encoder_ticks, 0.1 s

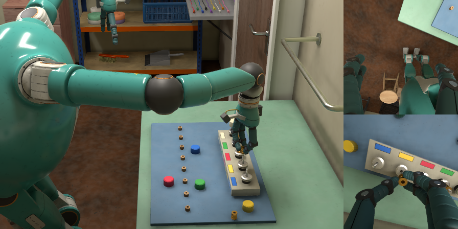R joints 99 71 -81 73 -81 83 109, 585 -362 115, -1 0 -100, -9 100 0, 5, tips 0 -11 145, 12 12 146, -12 11 147. L joints 126 86 -69 130 -55 97 -14, 324 207 313, 0 0 -100, 0 -100 0, 126, tips 0 75 145, 12 -74 147, -12 -74 147. Torso joints 430. Base. Camera -6 -1393 880, 29 82 -49, 94 -33 0
3174,2852,1130,2880,1123,2991,3288,5,0,-11,145,12,12,146,-12,11,147,3487,3031,1266,3532,1423,3157,1886,126,0,75,145,12,-74,147,-12,-74,147,430,0,0,2048

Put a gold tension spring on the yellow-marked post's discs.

3169,2848,1130,2877,1118,2983,3287,0,0,-3,142,12,7,144,-12,6,144,3487,3031,1265,3531,1423,3156,1885,126,0,75,145,12,-74,147,-12,-74,147,430,0,0,2048
